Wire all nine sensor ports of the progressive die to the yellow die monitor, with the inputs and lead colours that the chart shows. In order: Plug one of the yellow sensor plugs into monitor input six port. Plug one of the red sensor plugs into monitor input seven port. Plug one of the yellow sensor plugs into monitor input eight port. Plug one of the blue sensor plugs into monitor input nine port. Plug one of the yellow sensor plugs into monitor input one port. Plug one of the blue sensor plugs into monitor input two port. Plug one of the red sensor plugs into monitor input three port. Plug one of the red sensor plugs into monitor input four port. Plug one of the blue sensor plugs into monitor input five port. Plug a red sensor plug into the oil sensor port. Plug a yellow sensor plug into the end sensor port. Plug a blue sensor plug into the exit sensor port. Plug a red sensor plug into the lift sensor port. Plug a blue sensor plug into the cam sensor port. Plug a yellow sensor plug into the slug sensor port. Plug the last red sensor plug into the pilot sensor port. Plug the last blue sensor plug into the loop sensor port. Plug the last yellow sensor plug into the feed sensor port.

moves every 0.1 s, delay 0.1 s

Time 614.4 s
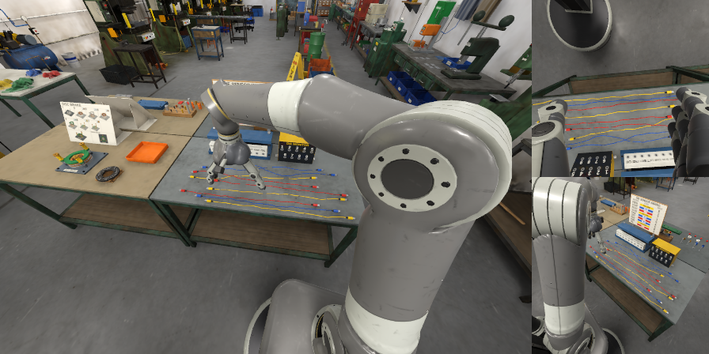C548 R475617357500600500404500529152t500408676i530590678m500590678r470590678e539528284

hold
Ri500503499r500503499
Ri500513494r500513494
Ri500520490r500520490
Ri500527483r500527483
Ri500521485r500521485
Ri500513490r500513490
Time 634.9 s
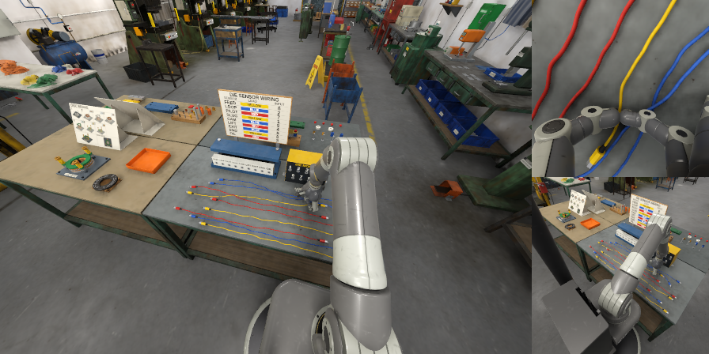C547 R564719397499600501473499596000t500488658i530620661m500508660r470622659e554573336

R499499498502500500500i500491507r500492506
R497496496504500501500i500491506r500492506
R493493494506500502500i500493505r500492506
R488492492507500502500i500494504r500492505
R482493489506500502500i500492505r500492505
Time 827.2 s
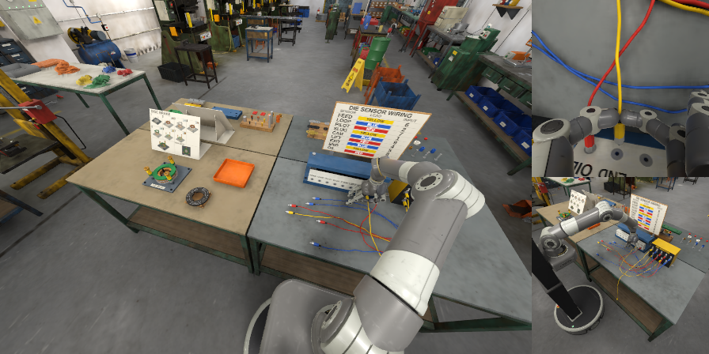C548 R645708394517598498406517529000t500486658i530606672m500510660r470594676e609587316

hold
hold
R502498505502500499500i500505497
R504497509
R503497508
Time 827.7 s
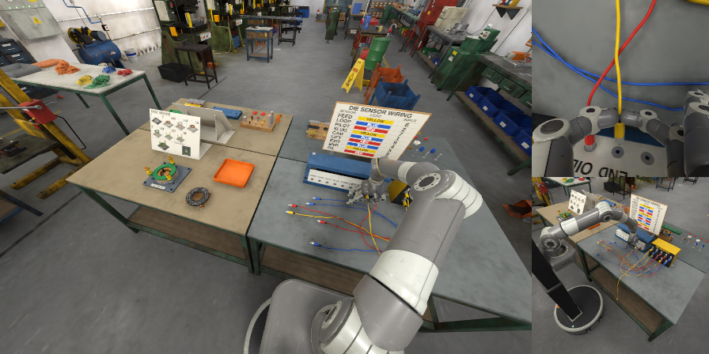C547 R646708396518598499406518530001t500486658i530605672m500510661r470594677e609587317

R501499506501500500500
R501499506
R501500505
R501500506
R501499506t500506497m500491495r500500499
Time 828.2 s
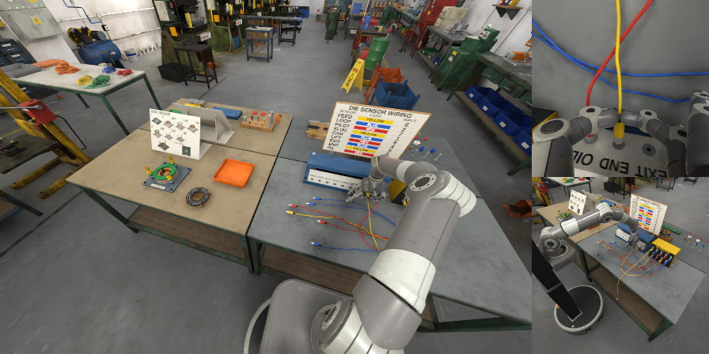C547 R647708399518598500406517530001t500486658i530607671m500510661r470594677e609589318

R501498507t500507496m500490494
R501497508m500488493
R501497509t500508495m500487492r500501500
R502498510t500509495m500486492
hold
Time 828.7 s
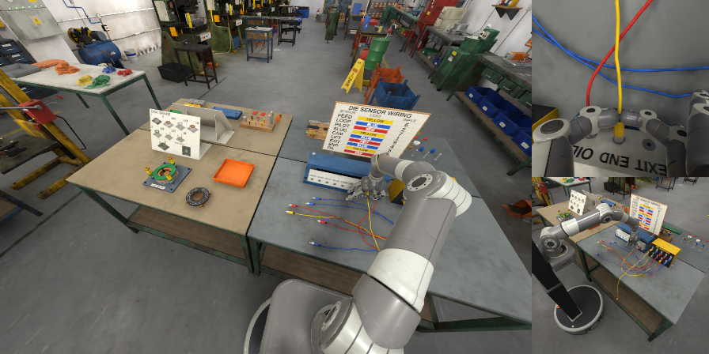C547 R647707401518598500406517530000t500486658i530607671m500509660r470595676e608591320

Rt500506497i500502499m500490495r500503499
R500499504t500504498i500504497m500494497r500507497
R500499502t500503498i500507495r500511494
R499499500i500508494r500512493
R499499499t500504498i500508494r500510494
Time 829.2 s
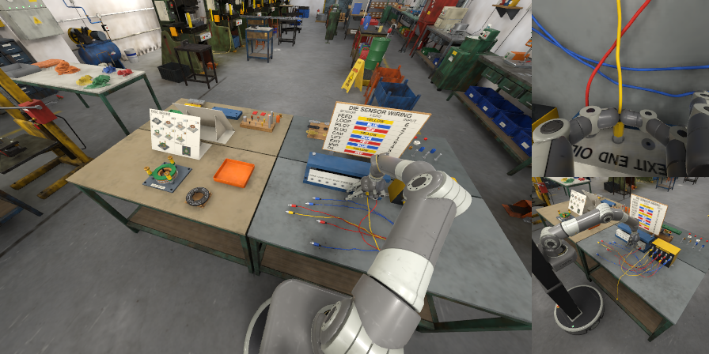C548 R647707401518598500406517530001t500486658i530612668m500510661r470605671e608590319

R499499499i500506495r500507496
R500500499r500504497
R500500499i500504497r500501499
Ri500503498r500497502
Ri500502499r500496503
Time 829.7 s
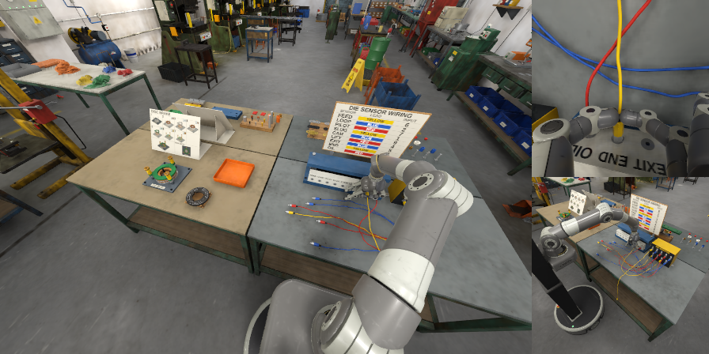C548 R646707400518598500406517530000t500486658i530615665m500509661r470611667e608589319

Rr500495503
Rt500503498m500496497r500499501
Rt500499499i500505496m500502498r500507495
Rt500494500i500505496m500508499r500515489
Rt500492500i500505496m500509500r500515489
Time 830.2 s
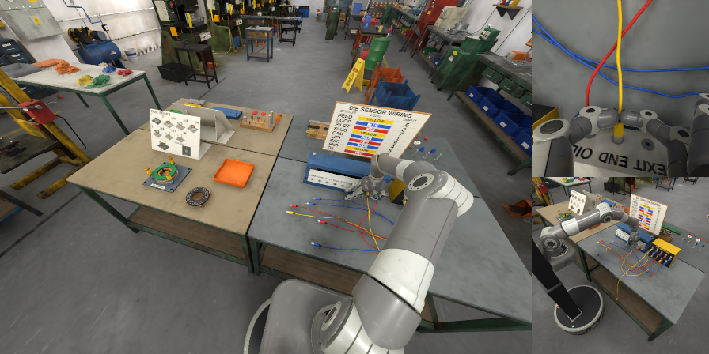C548 R646707400518598500406517530004t500485658i530616665m500512659r470615665e608589319

Ri500505496m500508501r500510492
Ri500505496m500504501
Rt500499500i500505496
Ri500505495r500502498
R499498499
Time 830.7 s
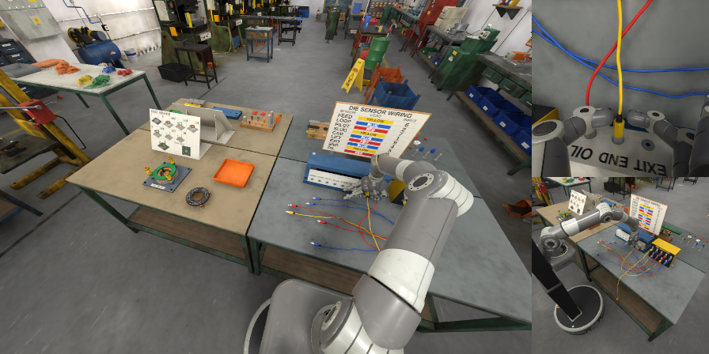C548 R647707400518598500406517530017t500478658i530621660m500519660r470623658e608589319

R499496498i500505496
R498492494499500501500
R496486489499500502500
R492481483499499503500i500503497
R485481477498496504500e505476481
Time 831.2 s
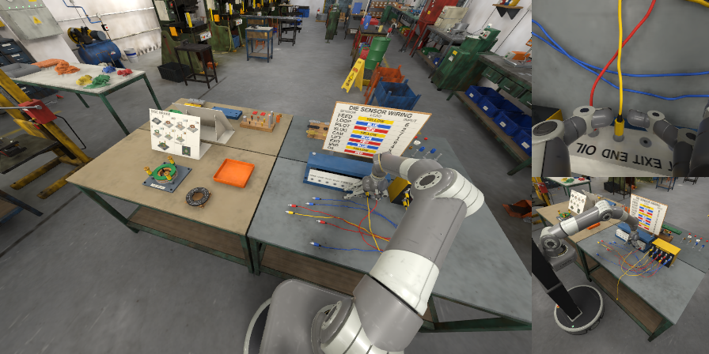C548 R644701395516599499406515529017t500479658i530624658m500519660r470623659e609582314

R477485474498493504500e504474479
R469492472498489504500i500503497e502473479
R462497471499486503500
R459502470499485503500
R457504470499484503500
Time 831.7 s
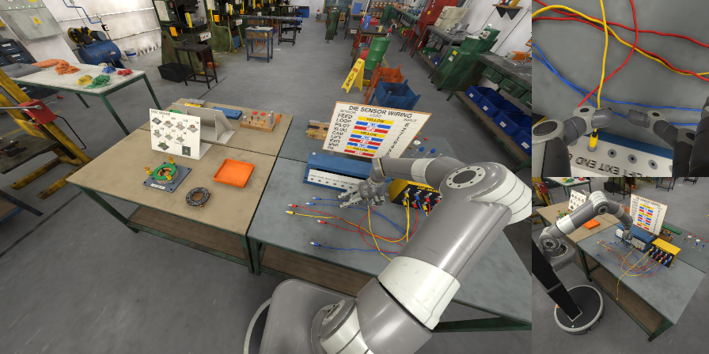C547 R626697380510599500401510508017t500479658i530622659m500519660r470623659e609567303

R457505470499483502500
R457504470500483502500
R457504469499483503500
R457504469499483503500
R456505471499484503500e494489492
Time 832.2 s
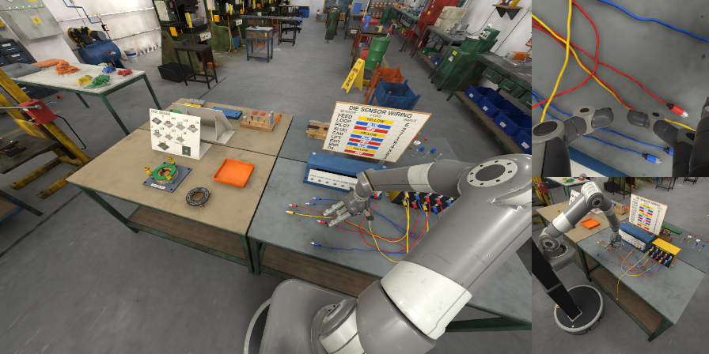C548 R602700364506600503403507475017t500479658i530622659m500519660r470623659e604556297

R456505471499484502500e494490494
R457504470498483502500e491490497
R457504470498483502500e489491500
R457505471499483502500
R460505473499485502500
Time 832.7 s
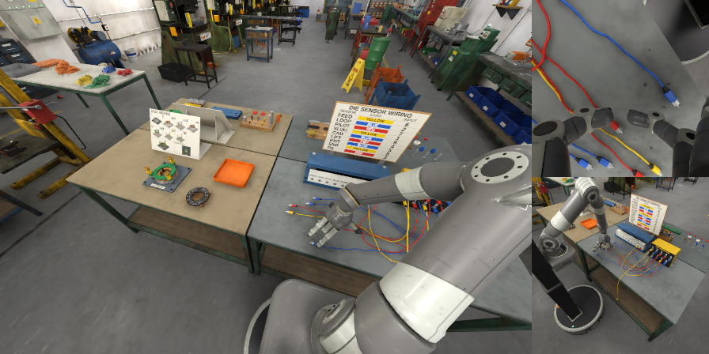C548 R578702347503600502417504445017t500479658i530622659m500519660r470623659e598551296

R465503476498487502500
R473502481498489502500
R482502488499493501500
R491501493500497501500
R496501497
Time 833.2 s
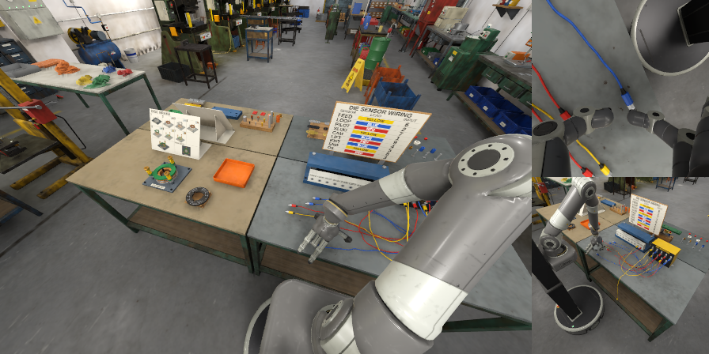C548 R565703338501600501427501432017t500479658i530622659m500519660r470623659e593548298

hold
hold
hold
R502506499t500498500m500502500
R504513497499499500500
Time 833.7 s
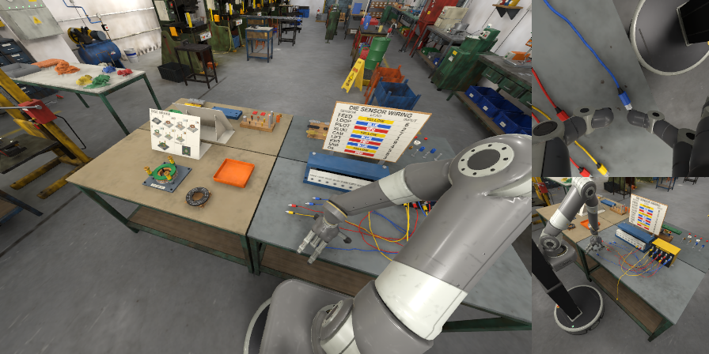C547 R565705338500600501427501432018t500478658i530622659m500520660r470623659e593549299

R506521495
R506527494
R504526495
R502521497500501500500
R501514499e503512510
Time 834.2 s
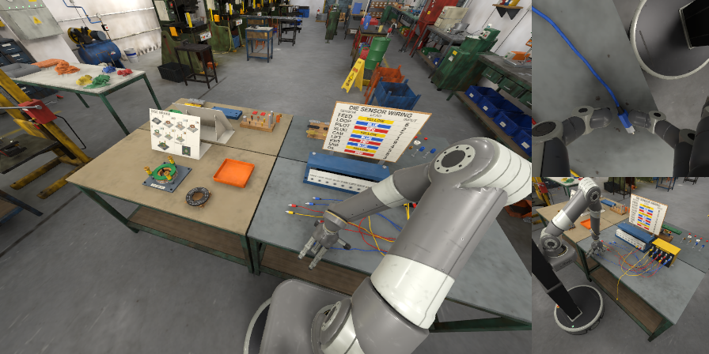C548 R568717336500600500427500431021t500477658i530622659m500521660r470623659e594557308

R501509499
R501504500
hold
hold
Rt500505501i500503498m500496501r500502498
hold
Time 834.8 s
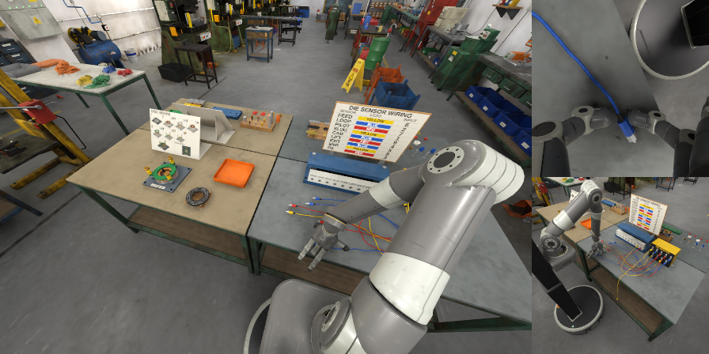C547 R568719336500600500427500432020t500477657i530622659m500521659r470623659e595559309

Rm500496501
Rt500503500m500496500
Rt500503500m500495500
Rt500500499m500498499
Rt500503498i500495505m500494497r500499500
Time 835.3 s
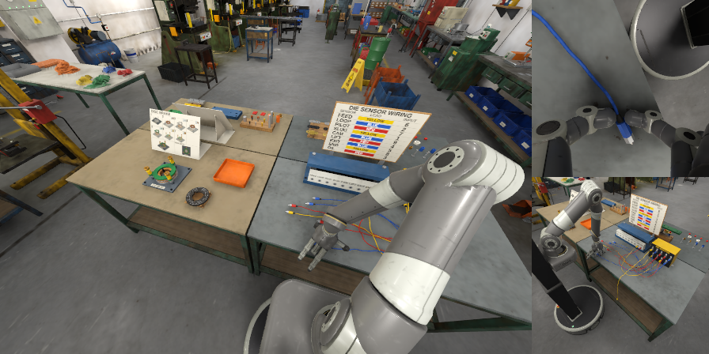C547 R568719336500600500427500432008t500483657i530625657m500514659r470622659e595559309

Rt500505497i500493506m500490494r500495504
R500500499t500506497i500493506m500489494r500493506
R500497500t500505498i500490508m500493497r500494505
R501491501t500503500i500493505m500497500r500495504
R502485502t500502500i500495503m500498500r500495503
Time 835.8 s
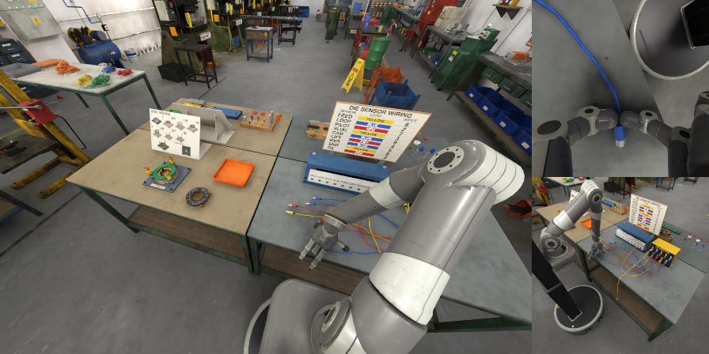C548 R568719336500600500427500432001t500485656i530613667m500509657r470612667e595558308

R506480505500503500500t500503500i500497502m500497500r500497502
R512478511500506500500i500496503r500498501
R520479518501509499500t500504499i500495503m500495499r500496502
R527483524502513498500t500505498i500498501m500493497
R532488529502515498500t500504498m500494497r500495503
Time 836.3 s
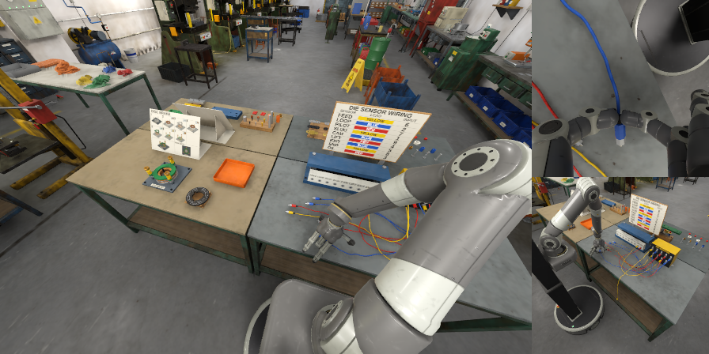C547 R575708342501600501420502440001t500485657i530605672m500510659r470605671e597552299

R535493531502516498500t500504498i500498501r500495503
R536496532502517498500t500505498m500493497
R537496533502518497500t500504498i500496502m500494497
R536496533501517497500t500505498m500493497e508512506
R536496533501517497500t500506497i500497501m500491496e508514508
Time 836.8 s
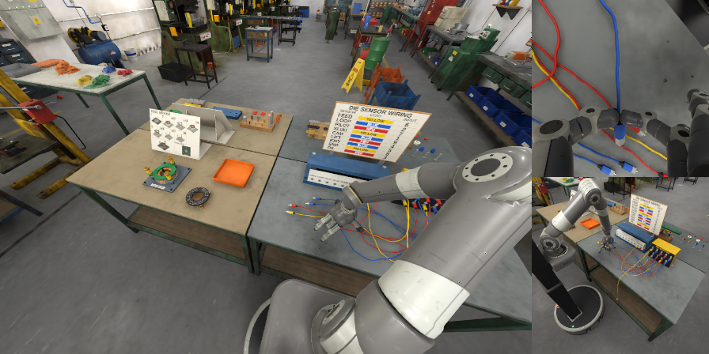C548 R595704359506600503405507469001t500486657i530602673m500510659r470600674e603557300

R537497533502517497500t500505497i500497501m500493496r500499500
R537496534502517496500t500505498i500496502m500494497
R536496533501517496500i500496502m500492496r500499500
R536496533501517496500t500506497i500496501m500491496r500497501
R536497533501517497500t500507496m500490495
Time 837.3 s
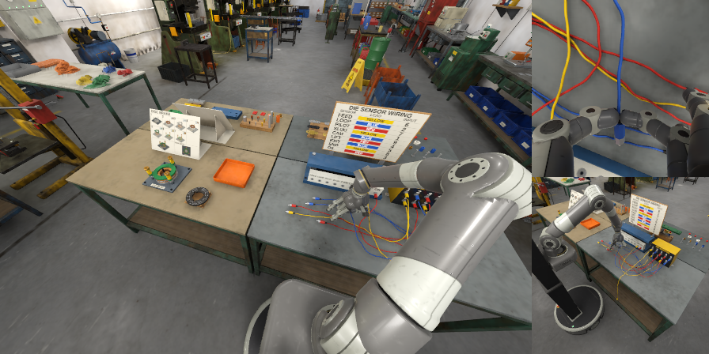C548 R615702377512599501401512502000t500486658i530597676m500510659r470599675e605566307

R534498532501516497500t500505498i500502499m500494497r500500499
R530502530500513497500t500503498i500509496m500496498r500507496
R524507527500510497500i500513494r500511494
R517511522501507497500i500512493r500512494
R511513516501504498500i500509495r500509495
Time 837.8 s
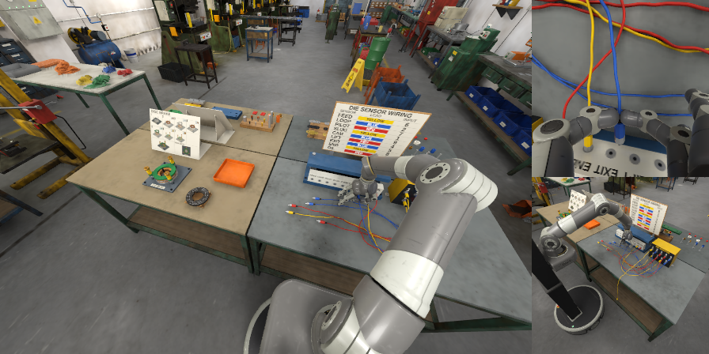C548 R631704394517599498405517527001t500486658i530605671m500510660r470605671e604579317

R505512510
R503509507i500503498r500503498
R501504504i500502498
R500502501i500501499r500499500
R500500500i500497502r500497502
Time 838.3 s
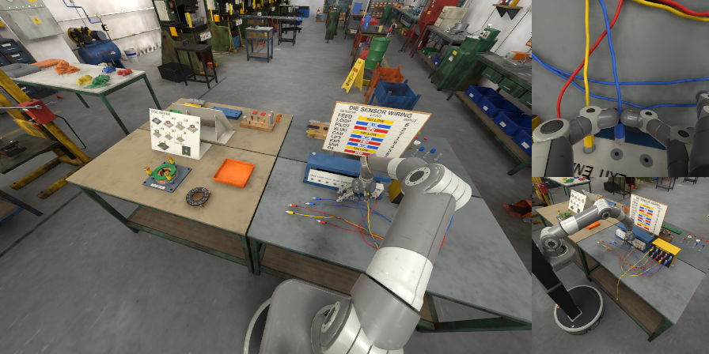C548 R634709398518598498406517529001t500486658i530613667m500510660r470612667e604585320

Ri500495503r500496503
Rr500496503
Ri500496502
R500499500
R503497503501501500500
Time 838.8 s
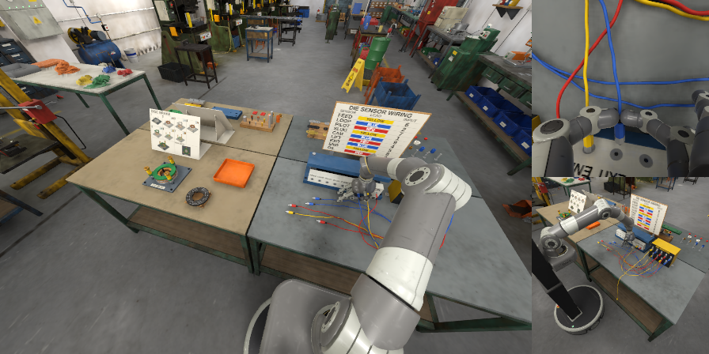C548 R634708398518598498406518529001t500486658i530607670m500510660r470607670e604585320

R505495506
R504497507501501500500
R502499506
R502500505
R502500506e502506500
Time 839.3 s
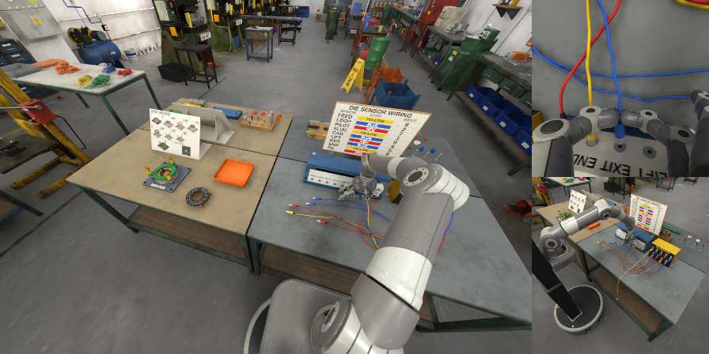C548 R636707401518598499406517531001t500486658i530606670m500510660r470607670e604586321

R501500505
R500499506
R499497507i500502499r500501499
R499497508i500503499m500495497r500502498
R501497509t500504498m500494497
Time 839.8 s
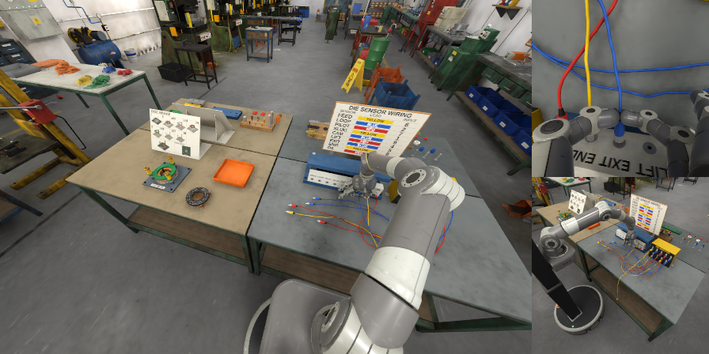C547 R636707403518598499406517531001t500486658i530607670m500510660r470607670e604588322

R503498509t500505498m500493496r500501499
hold
R501500505t500506497m500492495r500499501
R500499503m500491495r500498502
R500500500
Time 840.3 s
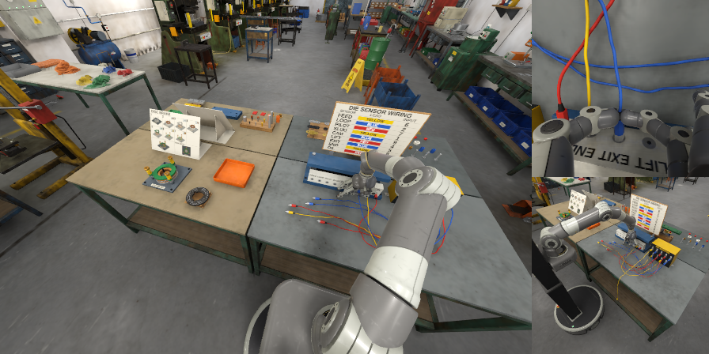C547 R636707405518598499406517531001t500486658i530609669m500510660r470608669e604589323

R499500498t500507497i500499501m500489494r500496502
R499500497
Ri500497501m500490494r500495502
R500500497t500507496i500499501m500489493r500494503
Rt500509495i500497501m500487492r500494503
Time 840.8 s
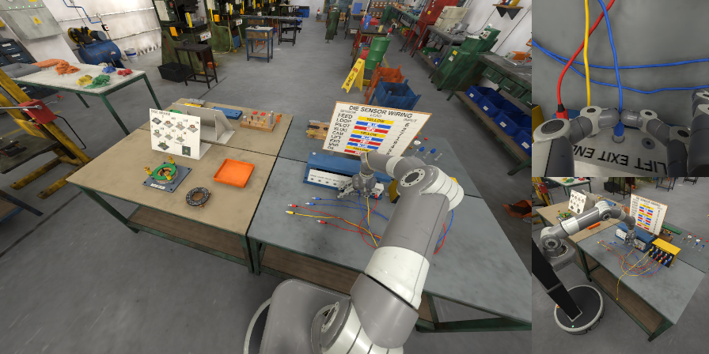C548 R636707404518598499406517531000t500487658i530607671m500510660r470602672e604588322

Ri500496502m500485491r500495503
Ri500500499m500486491
Rt500505496i500509494m500491494r500506497
Rt500497499i500520486m500501498r500517490
Rt500492501i500516488m500508500r500522486
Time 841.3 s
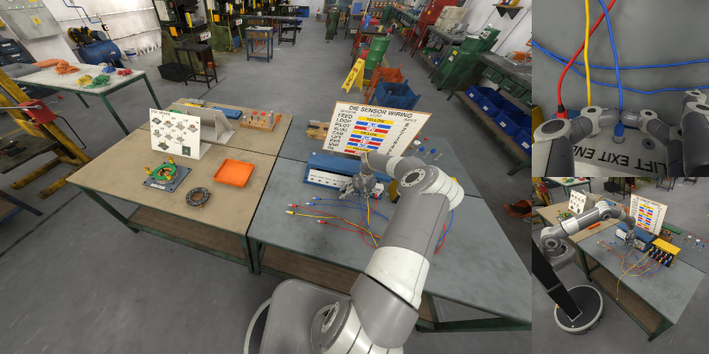C548 R636707404518598499406517531000t500487658i530604673m500510660r470600674e604588322

Rt500491501i500518485m500510500
Rt500493500i500513489r500513490
R499500501t500497499i500512490m500504500
Rm500501500
R499499500i500502498
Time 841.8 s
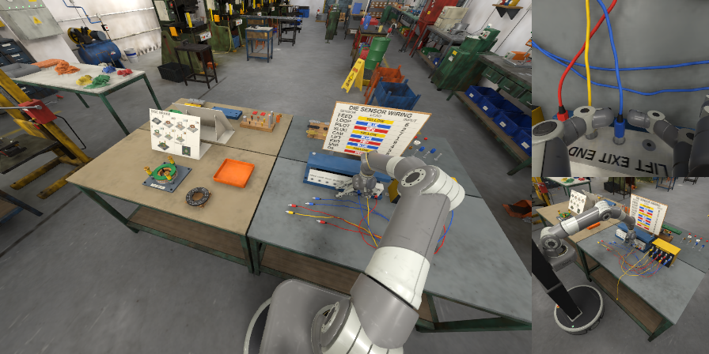C548 R635707404518598499406517531018t500479658i530624658m500520660r470624658e604588322

R500498498
R499495496t500500501
R497489492499500501500
R495484488499499502500
R492482484499497503500
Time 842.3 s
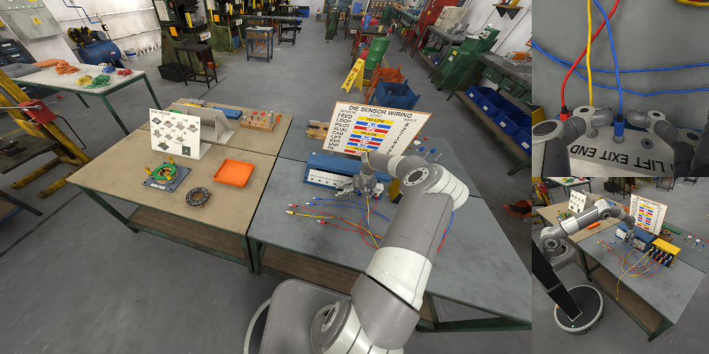C548 R635703401517599498406517530018t500478658i530624657m500520660r470625657e604582319

R488483481498495504500
R482487481498492505500
R477493482499488504500
R473499484499485503500
R471502485499484503500
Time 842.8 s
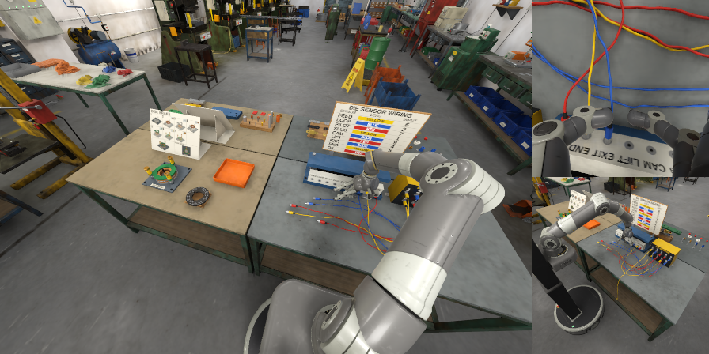C547 R625697391511599499402511514018t500478658i530624657m500520660r470625657e605571311

R469504485500483503500
R470504485500483502500
R470505485499483502500e502494492
R470504486499483503500
R471505485499483503500
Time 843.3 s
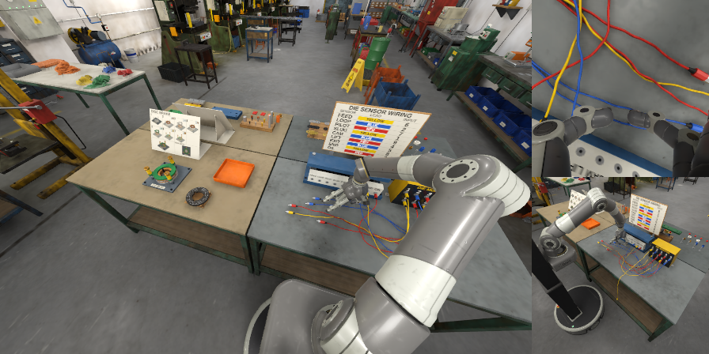C548 R608699383507600501402507481018t500478658i530624657m500520660r470625657e606566306

R471504485499483502500
R469504485499483502500
R470504486499483502500
R471505485499483502500
R471504486499483502500
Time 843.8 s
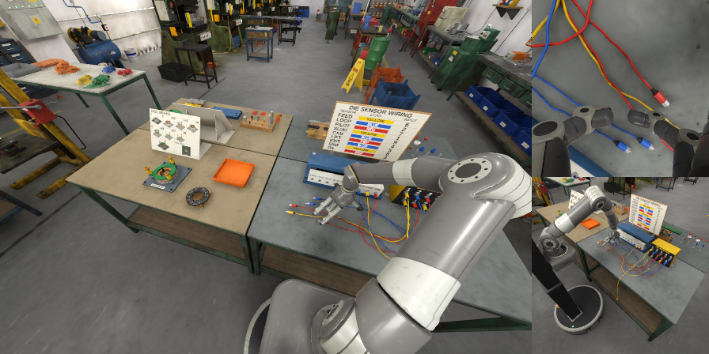C548 R592701375503600501413503450018t500478658i530624657m500520660r470625657e604563305

R474504487499485502500
R479503490499488502500
R485502493499492501500
R491501495499495501500
hold
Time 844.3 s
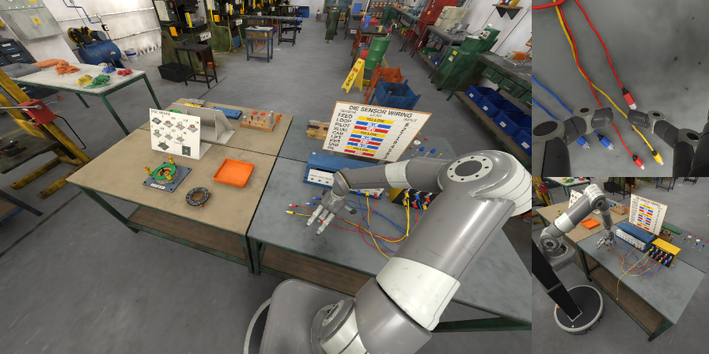C548 R580703370501600500427501432018t500478658i530624657m500520660r470625657e602562305

R499500499
R500500500500500500500
hold
R501501500t500498500m500502500
R502506498
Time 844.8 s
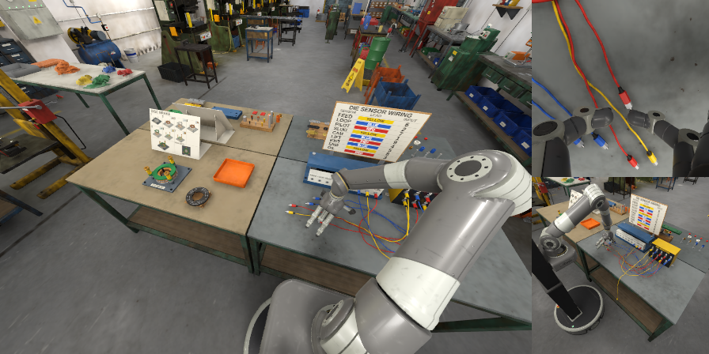C548 R579703369500600500428500431018t500478658i530624657m500520660r470625657e603562305

R503513496
R505522494
R506529493
R505528495
R502522497
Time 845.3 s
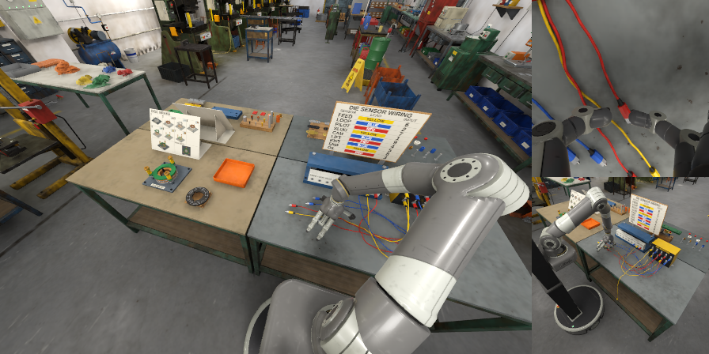C548 R582714366500600500428500431022t500477658i530624657m500521660r470625657e605569309

R500515499e504511506
R500510499
hold
hold
Rt500504501m500497501
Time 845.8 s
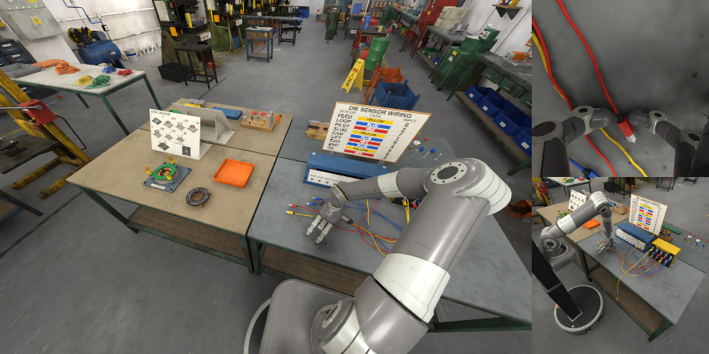C547 R582720366500600500428500431021t500477657i530624657m500521659r470625657e606572311

Rt500505501m500496501
Rm500496501
Rt500504500m500496500
Rm500495500
Rt500503500
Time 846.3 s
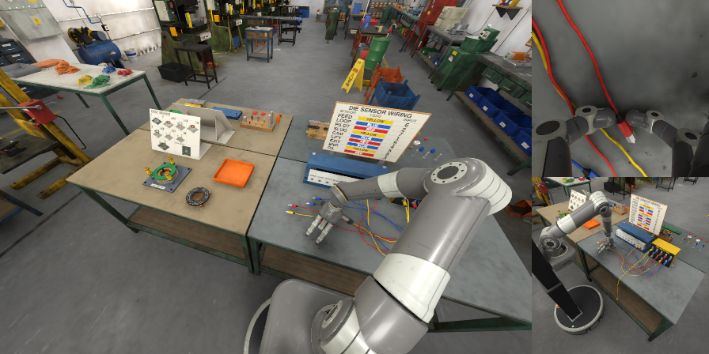C547 R582720366500600500428500431011t500482658i530624657m500517660r470625657e606572311

Rm500496501
Rt500499500m500500501
Rt500501499i500497502m500496498r500498502
Rt500504497i500493506m500491495r500494505
Rt500507496i500492506m500489493r500493506
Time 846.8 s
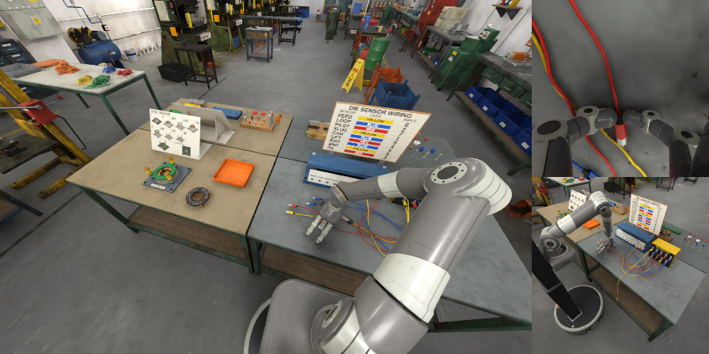C547 R582720366500600500428500431005t500484657i530622659m500512658r470624658e606572311

R500499500t500508497i500492506m500489495r500493506
R501496501500501500500i500492506r500492506
R502489502i500492506r500492506
R503483502501502499500t500506498i500492505m500491496r500492506
R506479504501505499500t500504499i500492505m500494498r500492505
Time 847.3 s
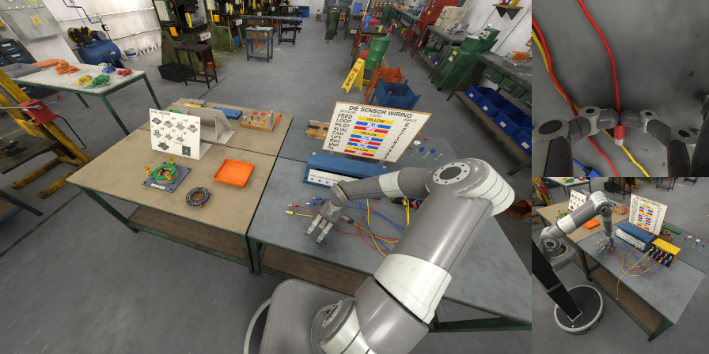C548 R582717366500600500427499432001t500486657i530613666m500509658r470614666e606569309

R510477508501508499500t500503499i500492505m500495498r500492505
R515480512502512499500t500504499i500492505r500493504
R519485514502515498500t500504498i500492505m500494497r500493504
R521490516502516498500i500491504r500494503
R522494517502517498500t500505497i500493503m500492496r500495502
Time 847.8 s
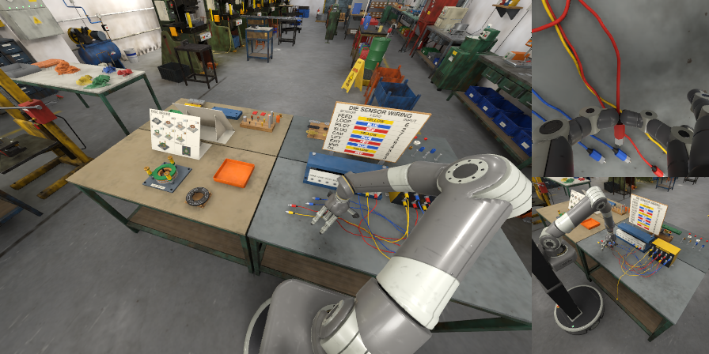C547 R590706372503600503414504448001t500486658i530601674m500510659r470602673e604565306

R522496517501517498500t500506497m500491496r500496502
R522496517501517497500t500507496m500490494r500496502
R522496517502517497500t500508496m500488494r500496502
R521496517502517497500t500509495m500487492
R522496517501517497500
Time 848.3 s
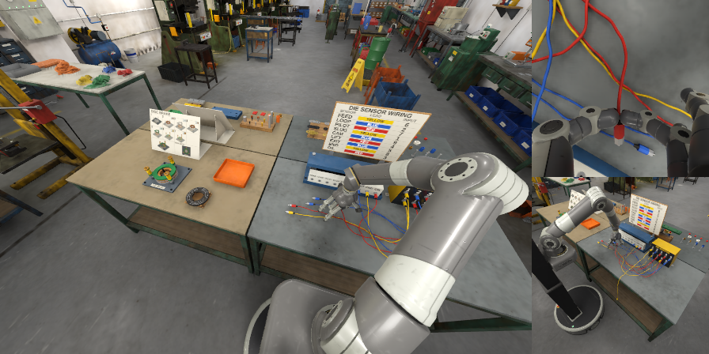C548 R602704382508600504403509479000t500486657i530595676m500509659r470596676e603567309

R522496517501517497500
R522496517501517496500m500487493
R522496517501517496500e497510510
R521497518500516497500
R520500517500515497500
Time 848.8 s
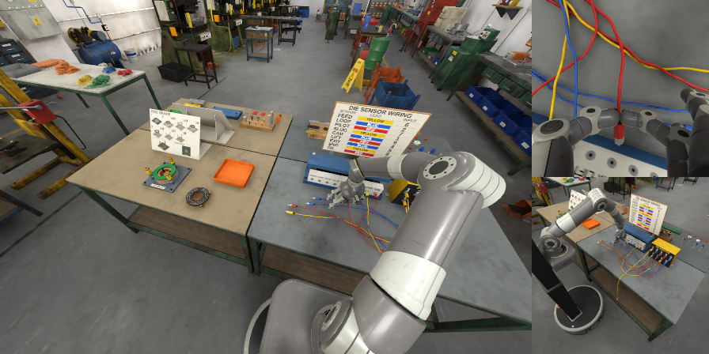C548 R615702391515599501402514512000t500486657i530595676m500509659r470595677e602572315

R517504517500512497500
R513509516500508498500
R509512514501505499500
R506513511t500506497i500499501m500491495r500499500
R503510508t500505497m500492496
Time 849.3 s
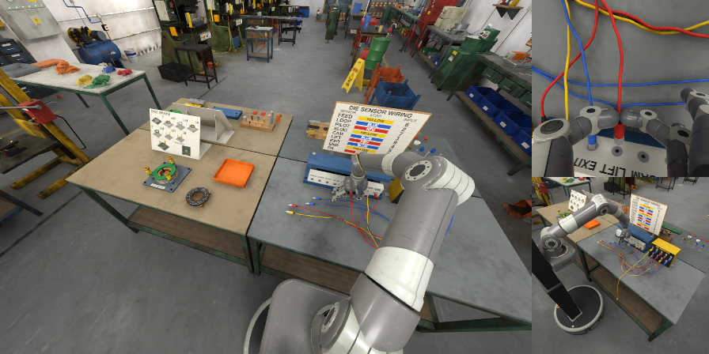C548 R622706399517599498406517529000t500486657i530595676m500509659r470595677e600581321

R501507505t500504498i500498501m500493497
R501503502i500499500m500494497
hold
hold
R500500500i500501500r500501500
